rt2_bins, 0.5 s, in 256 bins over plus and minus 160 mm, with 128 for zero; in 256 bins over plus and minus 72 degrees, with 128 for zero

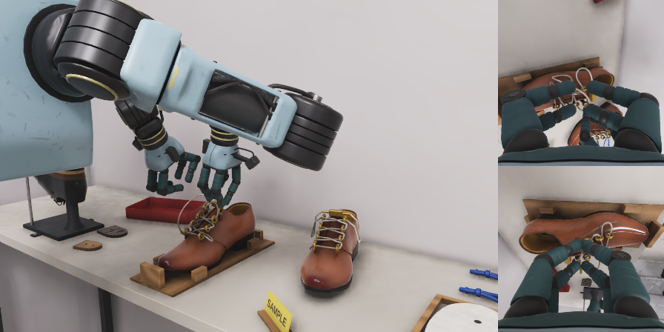R 455 -55 152, 8 24 -97, -99 -3 -10, 0, tips 19 -6 130, 19 7 131, -19 7 132, -19 -8 132. L 425 31 171, 54 4 -84, 84 -9 53, 12, tips 19 14 109, 19 -14 109, -19 -14 109, -19 14 109. Base. Camera -231 -683 396, 77 61 -18, 62 -79 -2

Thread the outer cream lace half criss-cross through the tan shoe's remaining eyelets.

0 128 127 128 128 128 128 255 128 128 128 128 129 128 128 128 128 128 128 128 140 114 116 128 128 128 227 128 128 128 128 128 128 128 128 128 128 128 128 128 128 128
